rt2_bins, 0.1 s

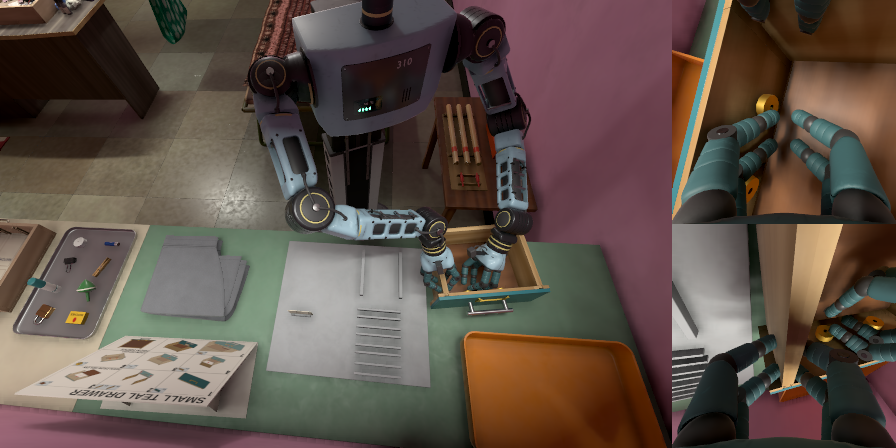R 481 63 93, 49 14 -86, 20 94 26, 8, tips 18 -13 130, 19 11 130, -19 14 130, -19 -10 130. L 506 164 47, 41 -48 -77, -89 -3 -46, 12, tips 19 15 131, 19 -12 130, -19 -15 131, -19 15 131. Base. Camera 652 -253 947, -47 9 -88, 30 95 -6

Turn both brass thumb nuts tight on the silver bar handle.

0 128 129 128 128 128 128 255 128 128 128 128 128 128 128 128 128 128 128 128 127 126 128 128 128 128 215 128 128 128 128 127 128 128 128 128 128 128 128 128 128 128
